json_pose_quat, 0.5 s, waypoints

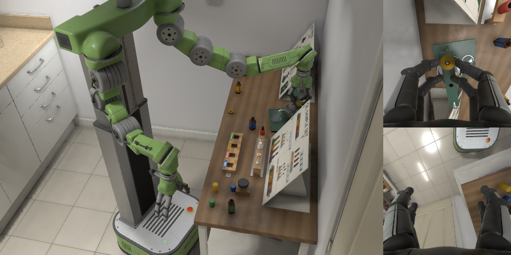R 413 -319 172, 0 0 -100, 0 100 0, 126, tips 18 -74 147, 18 74 147, -18 74 147, -18 -74 147. L 590 487 176, 0 0 -100, -94 -33 0, 25, tips 19 20 147, 18 -20 147, -18 -15 145, -18 15 145. Base. Camera 1034 -1022 1350, -44 61 -66, 84 54 -6
{"right": {"position": [0.413, -0.319, 0.172], "rotation": [0.001, 0.000, -1.000, 0.000], "gripper": 0.126, "thumb": [0.018, -0.074, 0.147], "index": [0.018, 0.074, 0.147], "middle": [-0.018, 0.074, 0.147], "ring": [-0.018, -0.074, 0.147]}, "left": {"position": [0.590, 0.487, 0.176], "rotation": [0.001, 0.815, -0.579, -0.001], "gripper": 0.025, "thumb": [0.019, 0.020, 0.147], "index": [0.018, -0.020, 0.147], "middle": [-0.018, -0.015, 0.145], "ring": [-0.018, 0.015, 0.145]}, "base": [0.000, 0.000, 0.000]}

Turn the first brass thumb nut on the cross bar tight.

{"right": {"position": [0.413, -0.320, 0.172], "rotation": [0.000, 0.000, -1.000, 0.000]}, "left": {"position": [0.609, 0.483, 0.176], "rotation": [0.001, 0.367, -0.930, 0.000], "gripper": 0.010, "thumb": [0.019, 0.009, 0.142], "index": [0.018, -0.004, 0.141], "middle": [-0.018, -0.006, 0.142], "ring": [-0.018, 0.005, 0.142]}}
